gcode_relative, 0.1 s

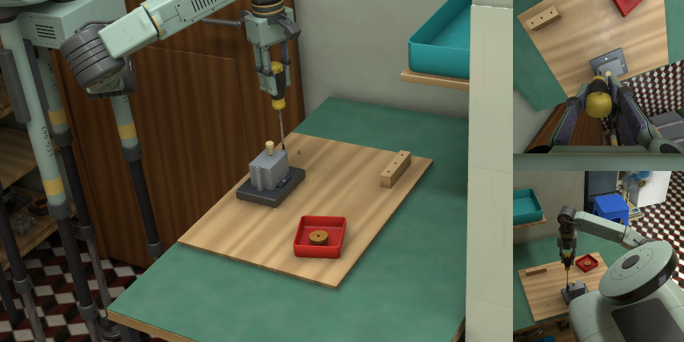R 648 36 257, 0 0 -100, -38 -93 0, 31. Base. Camera 1503 -1283 1008, -49 70 -52, 85 52 -11

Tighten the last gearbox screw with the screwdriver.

G91 G1 X-1.2 Y-0.3 Z0.0 A-0.1 B0.0 C-12.8 S0.0
